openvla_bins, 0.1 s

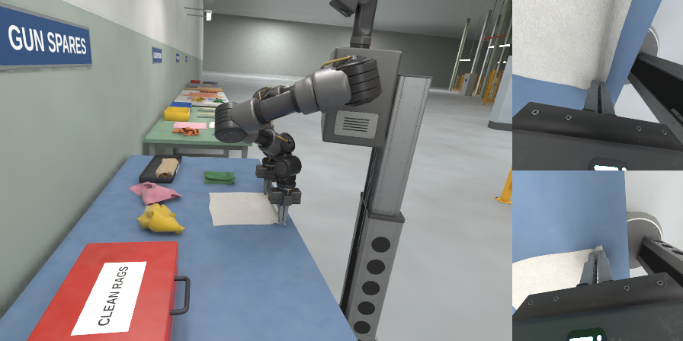R 49 96 1421, -8 95 32, 98 3 18, 5. L 97 183 1173, -7 95 31, 98 2 17, 3. Base. Camera 1351, 7 -95 -32

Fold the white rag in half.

128 128 128 127 128 128 18 128 128 128 128 128 128 17 128 128 128
